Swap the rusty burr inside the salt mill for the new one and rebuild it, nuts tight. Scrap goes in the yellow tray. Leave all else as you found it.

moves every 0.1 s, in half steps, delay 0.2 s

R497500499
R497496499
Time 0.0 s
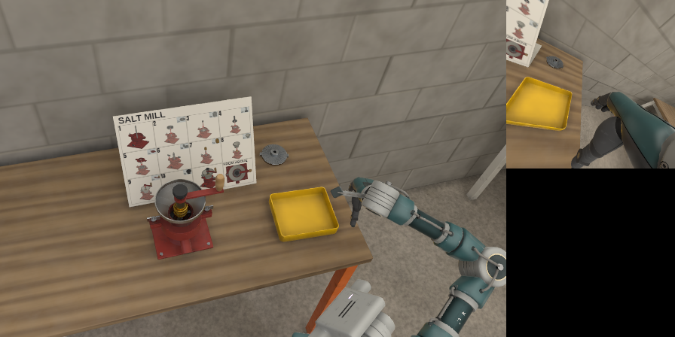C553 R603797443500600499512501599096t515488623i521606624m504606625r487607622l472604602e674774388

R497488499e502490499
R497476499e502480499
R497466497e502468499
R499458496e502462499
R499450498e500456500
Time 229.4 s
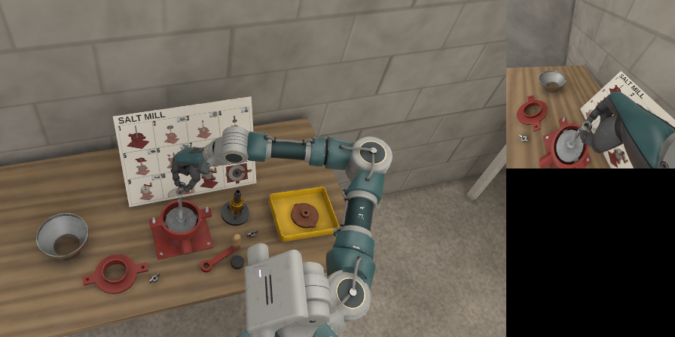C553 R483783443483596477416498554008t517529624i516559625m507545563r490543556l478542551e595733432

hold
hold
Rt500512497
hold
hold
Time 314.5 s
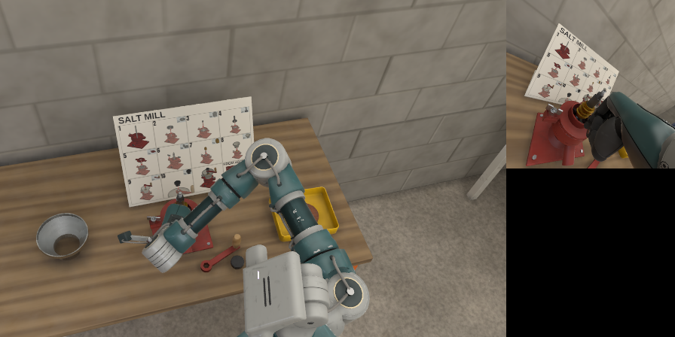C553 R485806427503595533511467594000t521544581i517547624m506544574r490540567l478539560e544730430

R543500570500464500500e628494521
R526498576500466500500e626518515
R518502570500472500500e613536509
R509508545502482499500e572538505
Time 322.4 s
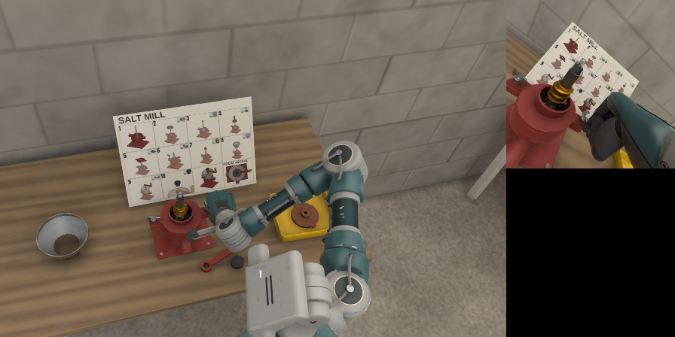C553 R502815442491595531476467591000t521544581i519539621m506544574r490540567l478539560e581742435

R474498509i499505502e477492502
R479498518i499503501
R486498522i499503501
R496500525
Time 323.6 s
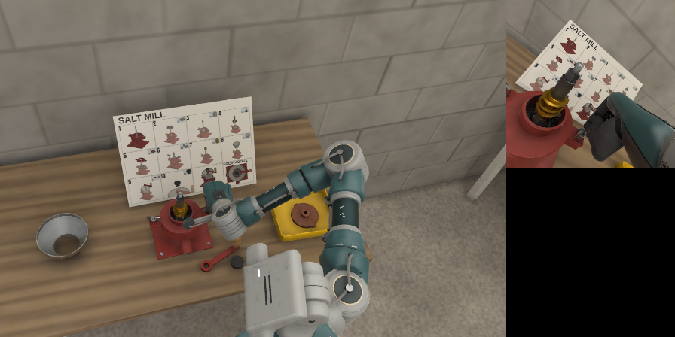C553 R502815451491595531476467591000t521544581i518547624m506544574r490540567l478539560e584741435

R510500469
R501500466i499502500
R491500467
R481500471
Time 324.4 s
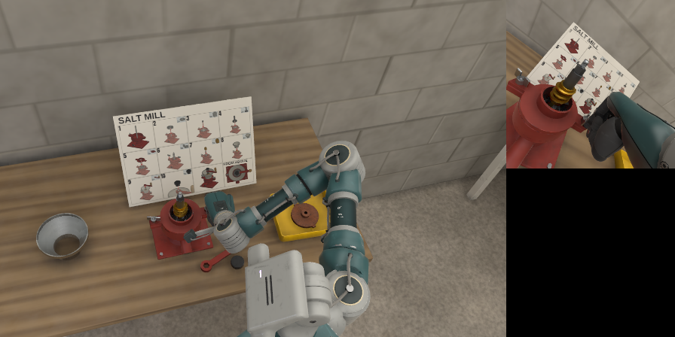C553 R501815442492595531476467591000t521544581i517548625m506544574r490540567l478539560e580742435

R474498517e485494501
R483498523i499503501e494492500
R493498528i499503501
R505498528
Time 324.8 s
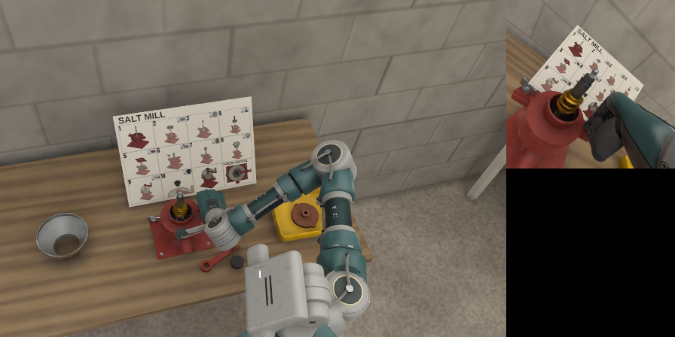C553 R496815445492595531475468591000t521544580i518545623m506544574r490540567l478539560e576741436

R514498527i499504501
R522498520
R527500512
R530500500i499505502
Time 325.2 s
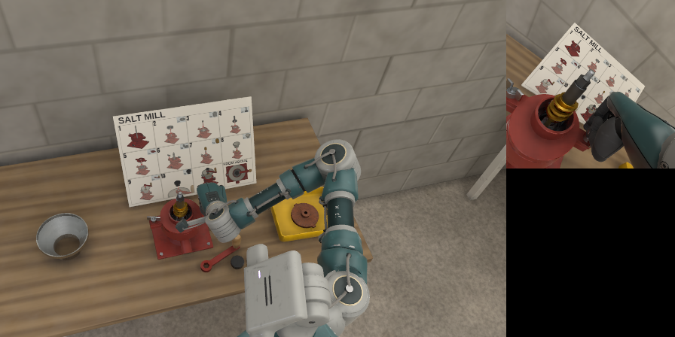C553 R498815450491595531475468591000t521544580i518544623m506544574r490540567l478539560e579741435

R528500490
R519500489i499506502
Re504496499
hold
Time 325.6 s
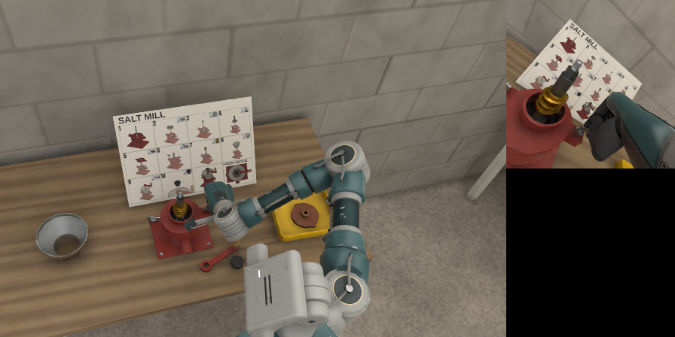C553 R503815450491595531476467591000t521544581i517550625m506544574r490540567l478539560e586742435

hold
R505498490
R509498484i500499500
R510498486
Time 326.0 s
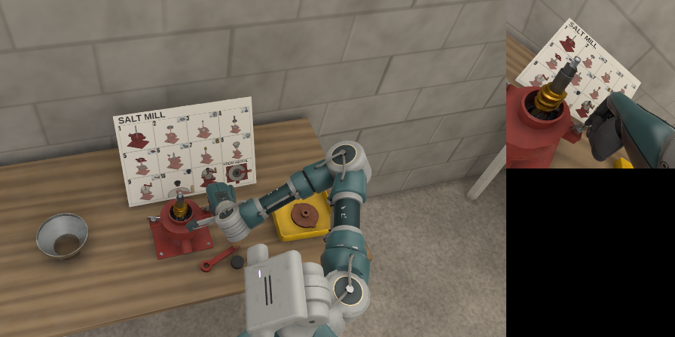C553 R504815450491595531476467591000t521544581i516553626m506544574r490540567l478539560e585741435

Ri501494498
hold
Ri501493498
Ri501492497
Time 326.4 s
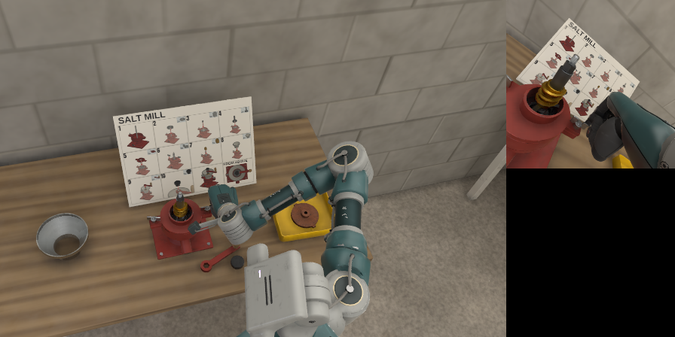C553 R505815448491595531476467591000t521544581i517552626m506544574r490540567l478539560e587741434

hold
R500500487i501496499
R502498480i500499500
R500498483
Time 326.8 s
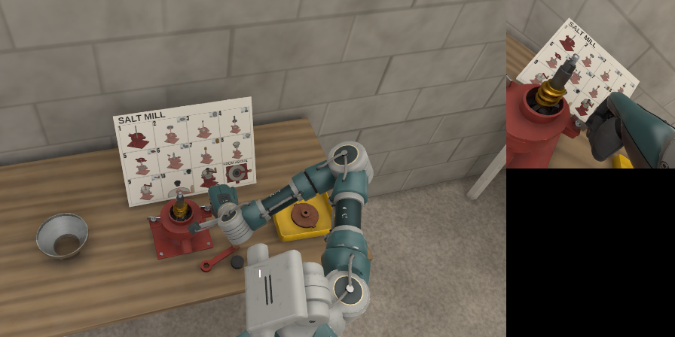C553 R505815448491595531476467591000t521544581i517549625m506544574r490540567l478539560e587741434

Ri501494498
hold
Ri501494498
Ri501494498
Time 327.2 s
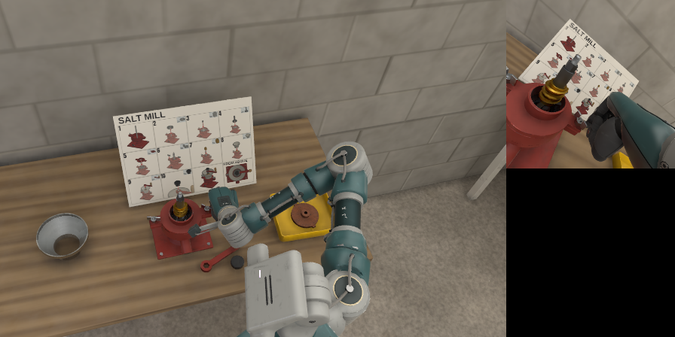C553 R505815446491595531476467591000t521544581i517550625m506544574r490540567l478539560e586742435

Ri501494498
hold
hold
R497498486
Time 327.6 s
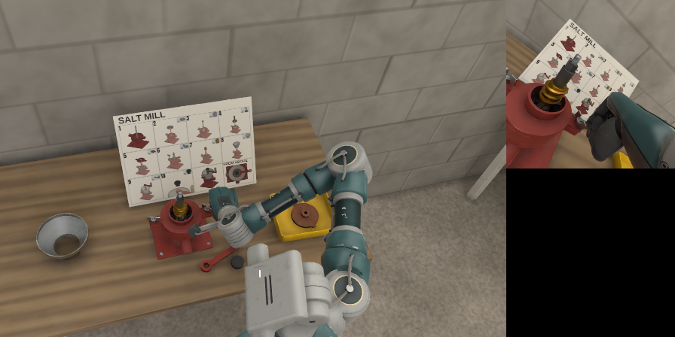C553 R505815446491595531476467591000t521544581i517547624m506544574r490540567l478539560e586742435

R495500479
R494500483
hold
R499498496i500498499
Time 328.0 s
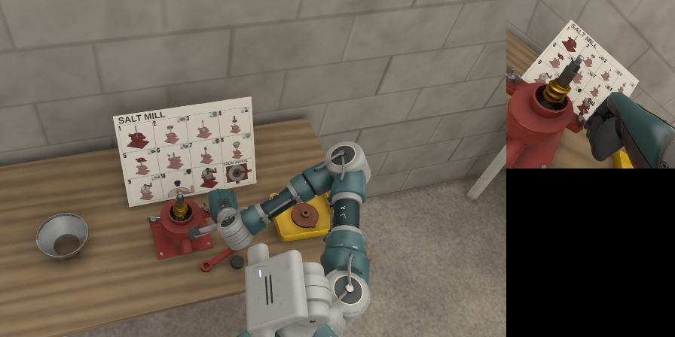C553 R505815444491595531476467591000t521544581i517546624m506544574r490540567l478539560e585742435

R499498496
hold
R491498493
R487498486
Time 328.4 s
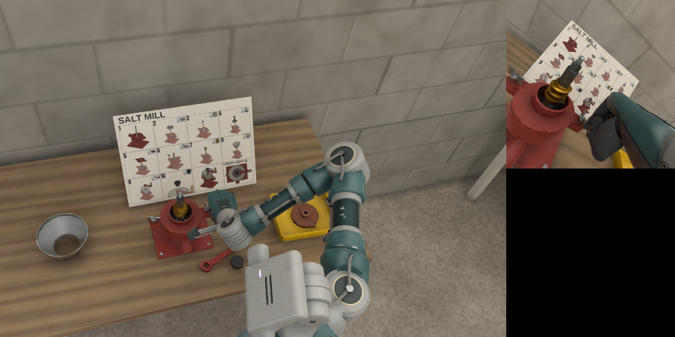C553 R505815444491595531476467591000t521544580i518545624m506544574r490540567l478539560e585742435

R487498488
hold
hold
hold
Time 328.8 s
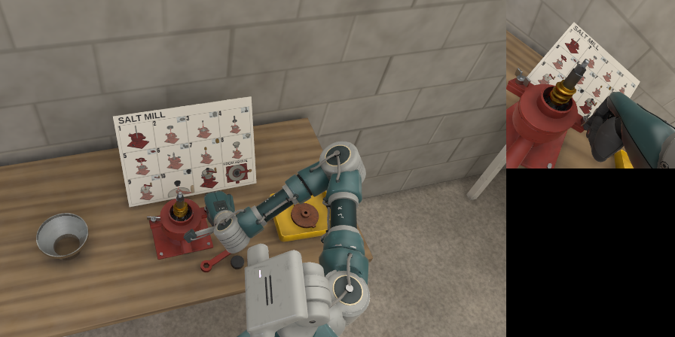C553 R503815442491595531476468591000t521544580i518544623m506544574r490540567l478539560e582742435

R490500497i500501500e490494501
R483500495i500502501
R485498495
Ri499503501
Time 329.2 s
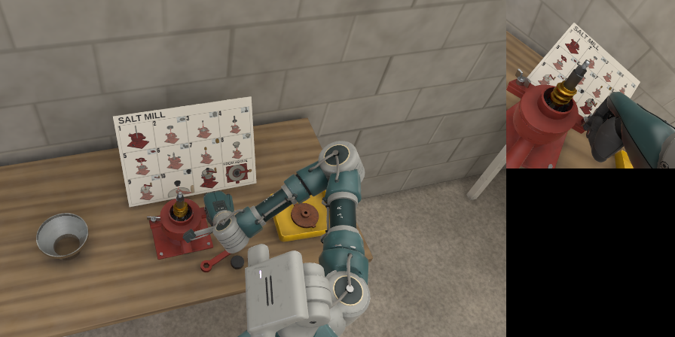C553 R501815442491595531476467591000t521543580i518544623m506544574r490540567l478539560e580742435

Ri499504501
Ri499505501
R497500499
R490500501
R484498503
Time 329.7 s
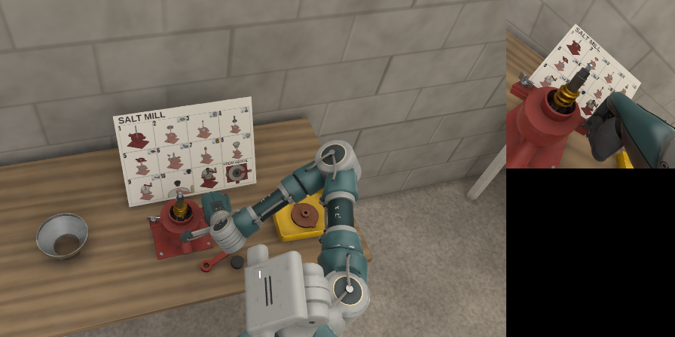C553 R501815442491595531476467591000t521544581i518546624m506544574r490540567l478539560e579742435

R486498503i499505501
Ri499506502
hold
Ri499506502
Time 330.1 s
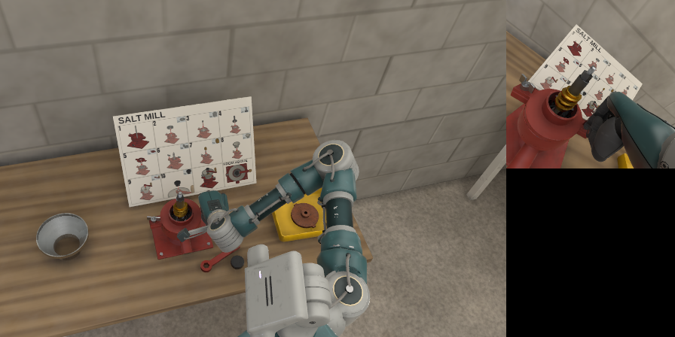C553 R498815443491595531476468591000t521544581i518546624m506544574r490540567l478539560e578742436

hold
Ri499505501
hold
hold
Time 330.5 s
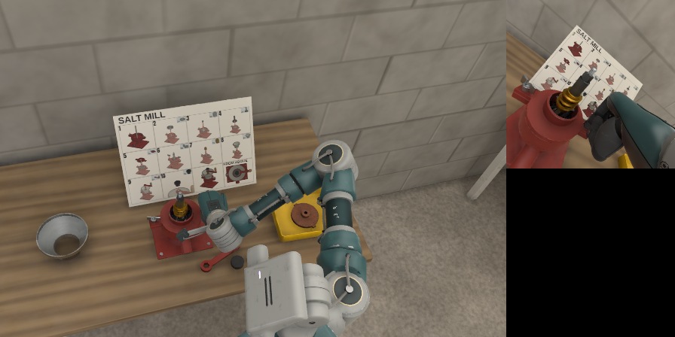C553 R498815442491595531476468591000t521544581i517548625m506544574r490540567l478539560e578742436

R495500504i499506501
R491500510
R491500510
hold
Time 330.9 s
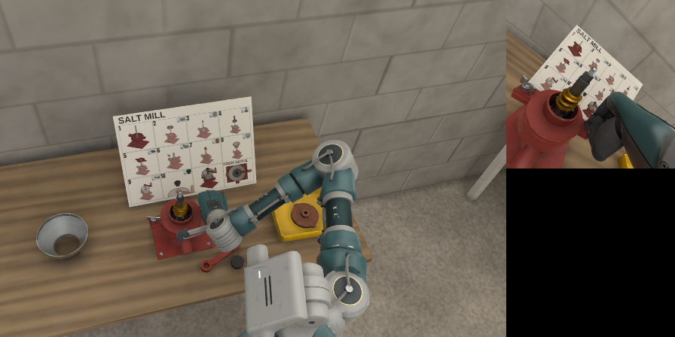C553 R498815443491595531476467591000t521544581i517547624m506544574r490540567l478539560e577742436

hold
R497498499
R498498501i498508502
R496498508i498509502
R496498514
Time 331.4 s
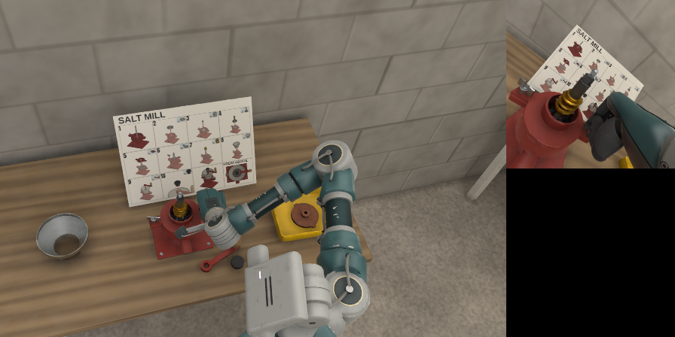C553 R497815444491595531476468591000t521544581i517546624m506544574r490540567l478539560e577742436

R496498514
Ri498510502
Ri497514503
Ri497515504
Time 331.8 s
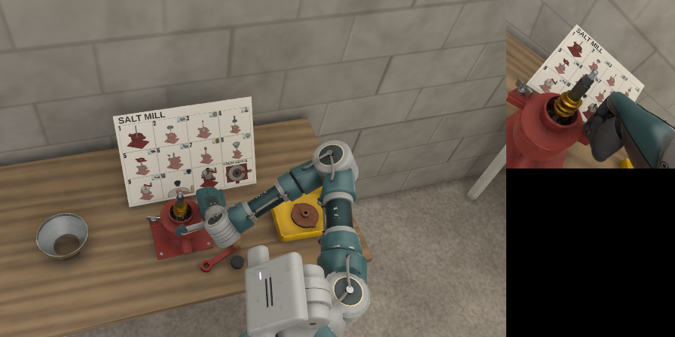C553 R497815446491595531475468591000t521543580i518543623m506544574r490540567l478539560e578742436

Ri497516504
R497498499i497517504
R497498492i497518504
R498496488i497515503
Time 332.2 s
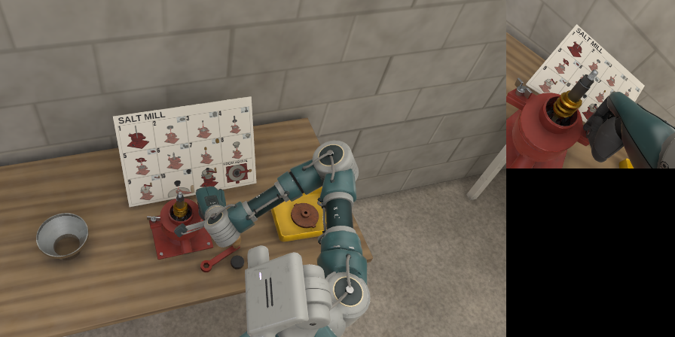C553 R497815446491595531475468591000t521543580i518543623m506544574r490540567l478539560e578742436

R502494487i497516503
R503482490e502484499
R502468495i498512502
R501466497
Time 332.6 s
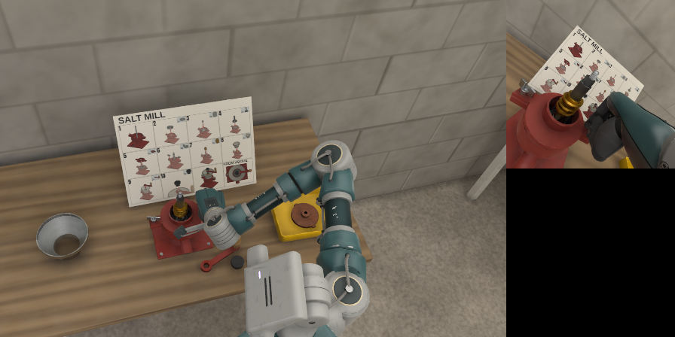C553 R497815444491595531476468591000t521544581i517551625m506544574r490540567l478539560e577742436

R501476496i500500499
R501484496i501493498
Ri501492498
hold
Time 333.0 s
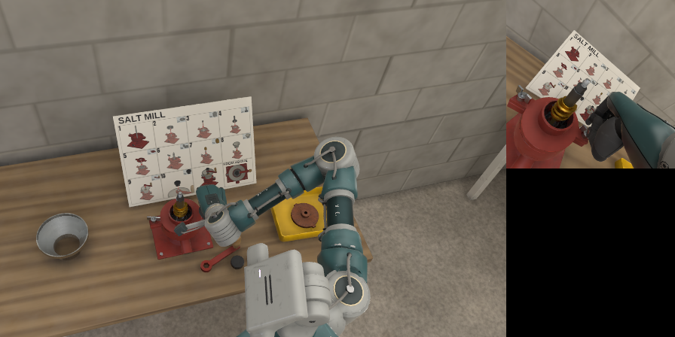C553 R497809444491595531476467591000t521544581i516554626m506544574r490540567l478539560e578738435

hold
Rt500500502i500504501m500500501
Rt499498517i499517504m500501512
Rt497481538i501537504m499509532
Rt495458540i504547500m499537546l501500500
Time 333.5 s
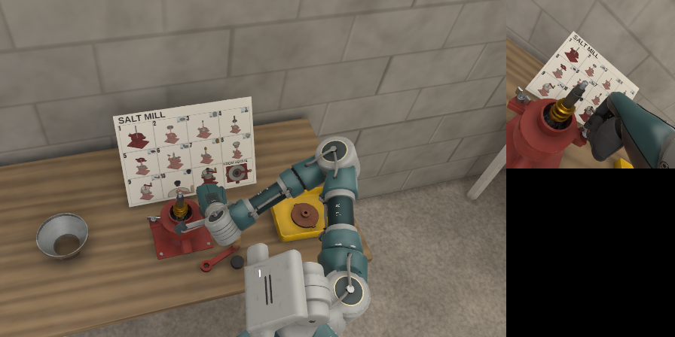C553 R497808443491595531476467591000t521544581i517548625m506544574r490540567l478539560e578738435

Rt496448524i505539497m501559537
Rt498463506i506525495m501545517
Rt499482498m501527502
Rt500493498i502507498m500511499
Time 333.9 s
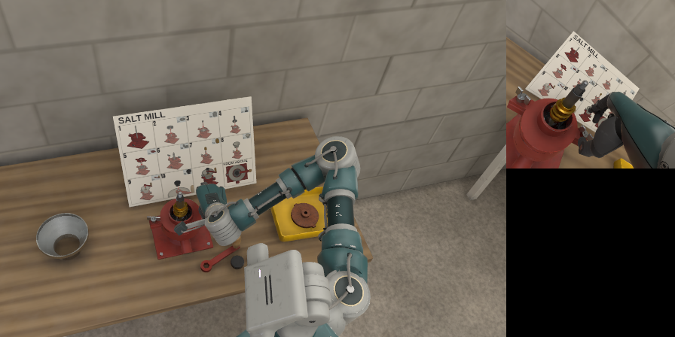C553 R497808443491595531476467591078t516499625i521596627m506589626r490540567l478539560e578738435

hold
hold
hold
hold
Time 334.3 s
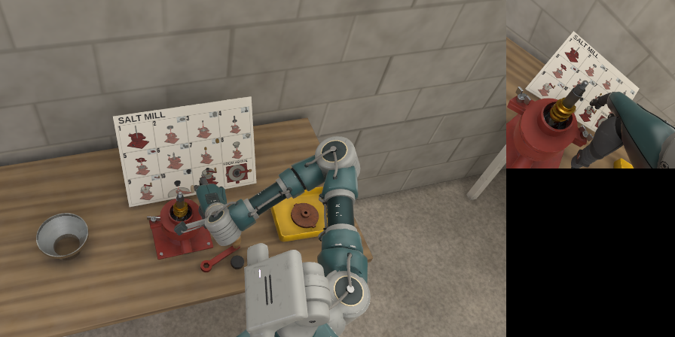C553 R497808443491595531476467591096t515488623i524605625m506606625r490540566l478539560e578738435

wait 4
R499478496t500505501i500499500m500498500
R494456496t500512501i500493501m500493500
R480432492503496501500t499517501i500488501m500487500e503464497
R461422484505490502500t499514500i500486500m500487500e483458495
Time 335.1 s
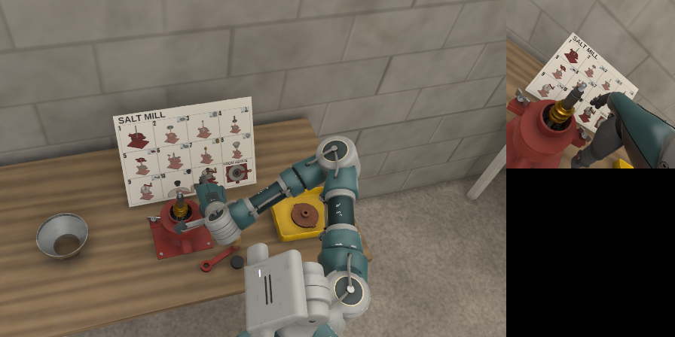C553 R497806443491595531476467591096t516490623i524604625m506605625r490540566l478539560e579738435

R434434474509484501500t500513500i500488500m500488500e461468499
R412460467511478502500t500513500i500489500m500488500e436482499
R401484465514476504500t500513500i500487500m500488500e425492498
R398494463513474506500t500504500i500488500m500488500e424502495
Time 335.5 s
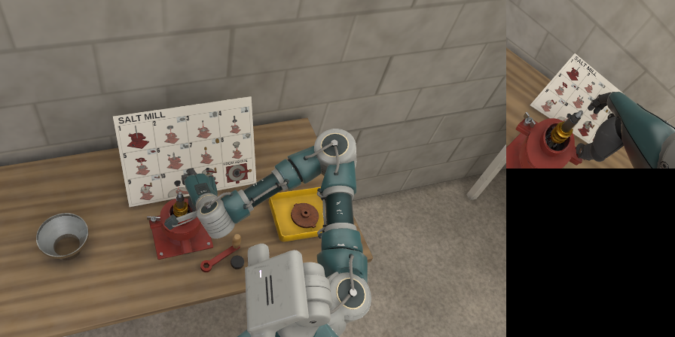C553 R484792439487593535467462586060t515511624i523586625m506587625r490540566l478539560e571730435

R400500463513474508500t500502500i500495500m500495500e425512492
R400502463513474508500t500502500i500496500m500495500e429514491
R400510463512474509500e427514485
R400518463512474509500t500503500r500500499
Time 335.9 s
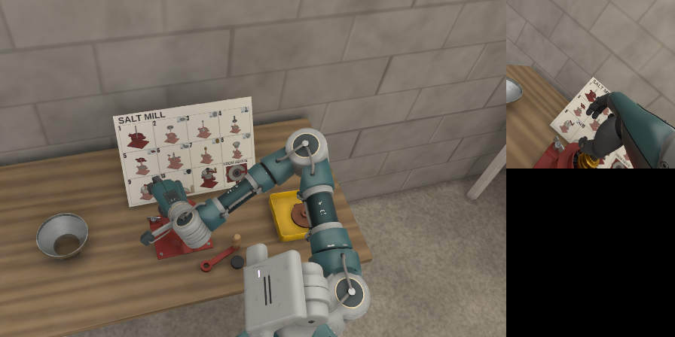C553 R465791433477589540455454577044t515517624i523576625m506577625r490540566l478539560e558730434

R403528464512474509500t501514497i499492498m500493498r500500498l501501498
R403536466512476509500t500502500i500498500m500499500r500501500l501500500e434538481
R406546467510476509500t500497501i500502501e432542475
R408554466510476511500r500500501l500500501
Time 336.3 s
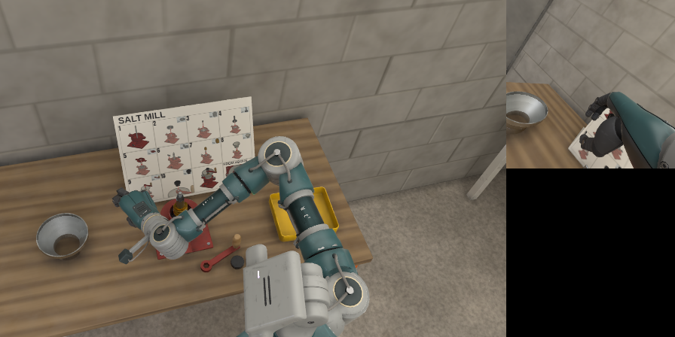C553 R442796425463583541444445562028t515527623i523569624m506571624r490540565l479539559e540737429

R413560469508476510500
R418562471508478510500t500499500e459584474
R428560474508480510500e462580471
R440558479505484509500e466564469
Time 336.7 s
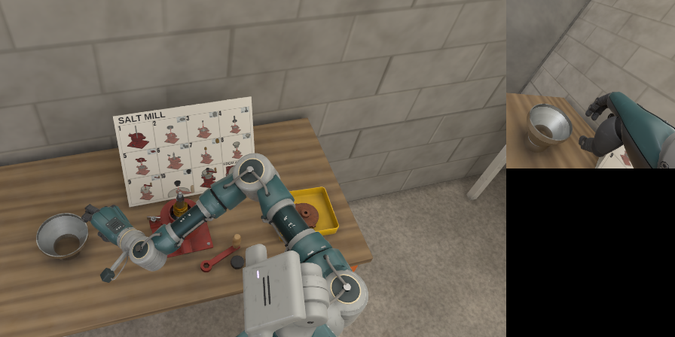C553 R422808419451578539439438549039t515520625i523574626m506573625r490540566l479539560e528749423

R463544485504490505500e475538477
R485534493
R499518498
R503508501
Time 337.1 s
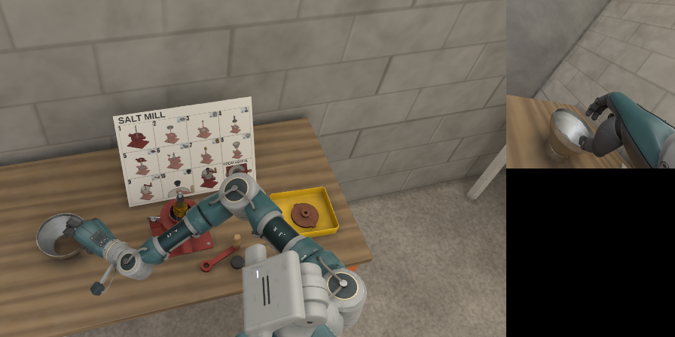C553 R413817415446575537438434542039t515520624i523574626m506573625r490540566l479539560e523759419

hold
hold
hold
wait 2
R501514496e506522498
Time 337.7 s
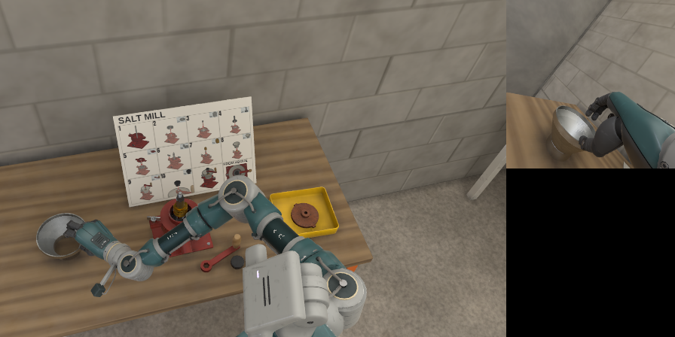C553 R413818416445575537438434542039t515520624i523574626m506573625r490540566l479539560e523760419

R502530495500498500500e511544496
R502542495
R503542497
R502538493
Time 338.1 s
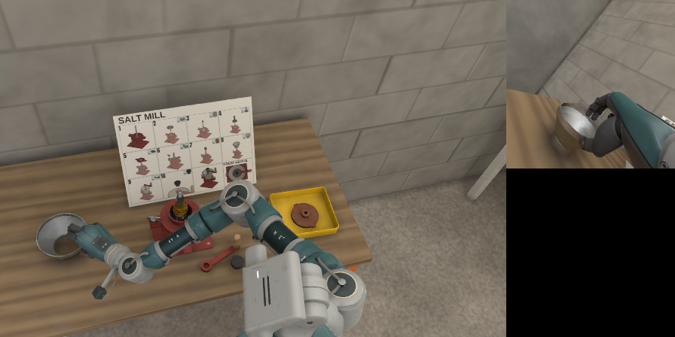C553 R414822415445575537437434542039t515520624i523574626m506573625r490540566l479539560e524764418

R501532496
R499522498
R502516499
R501508497
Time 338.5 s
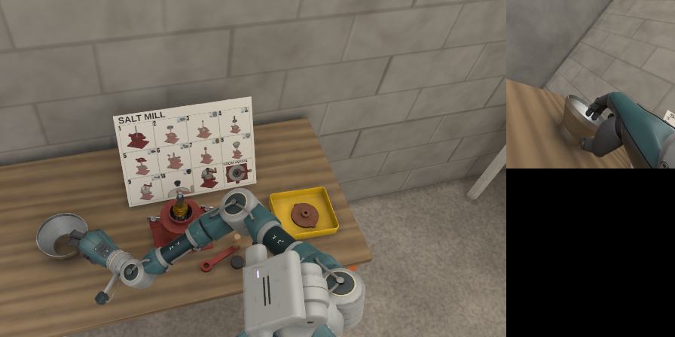C553 R414831415445575537438434542039t515520624i523574626m506573625r490540566l479539560e524771416

hold
hold
Rt500503500i500495499m500498500
Rt500506500i500493499m500496500
Rm500495500
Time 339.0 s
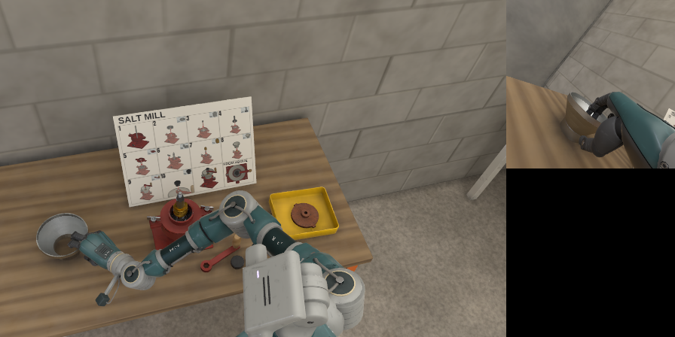C553 R414832415445575537438434542038t515520624i523574626m506573625r490540566l479539560e524772415

Rt500505500i500496500m500496500
Rt500504500i500496500m500496500
Rt500504500m500496500
Rt500505500i500496500m500496500
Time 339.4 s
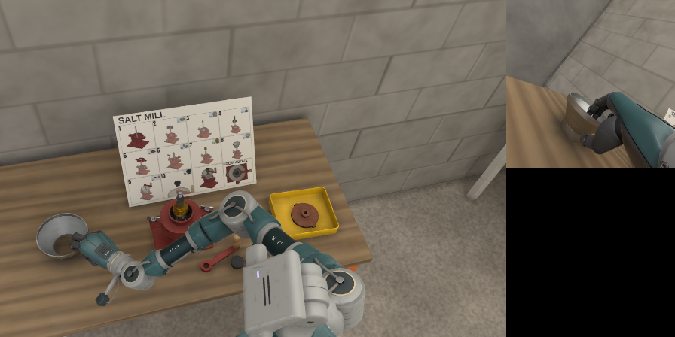C553 R414832415445575537438434542024t515527625i523566625m506567625r490540566l479539560e524772415

Rt500505500i500496500m500495500
Rt500504500i500496500m500495500
Rt500505500i500496500m501495500
Rt500505500i500496500m501495500
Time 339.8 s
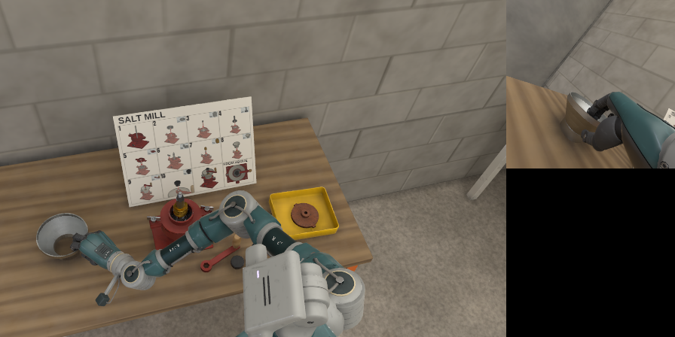C553 R414832415445575537438434542014t515532625i523561625m506562625r490540566l479539560e524772415

Rt500505500i500496500m500495500
Rt500505500i500496500m500495500
Rt500505500i500501500m500495500
Rt500505500i500501500m500495500
